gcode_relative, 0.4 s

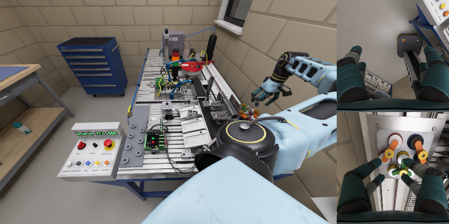R 74 -749 166, 0 0 -100, 65 76 0, 40, tips 19 -28 131, 19 28 131, -19 25 131, -19 -25 131. L 379 299 304, 0 0 -100, 0 -100 0, 112, tips 19 66 131, 19 -66 131, -19 -66 131, -19 66 131. Base. Head -46 46. Camera 108 -60 571, 49 -50 -72, -72 -70 0

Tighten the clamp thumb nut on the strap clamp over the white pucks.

T1 G91 G1 X10.0 Y37.7 Z50.7 A-0.1 B0.1 C0.0 S69.6
T1 M100 (thumb) 0.3 -4.3 0.0
T1 M100 (index) 0.0 2.9 0.0
T1 M100 (middle) 0.0 4.3 0.1
T1 M100 (ring) 0.0 -3.3 0.1
T2 G91 G1 X-0.1 Y0.4 Z-0.1
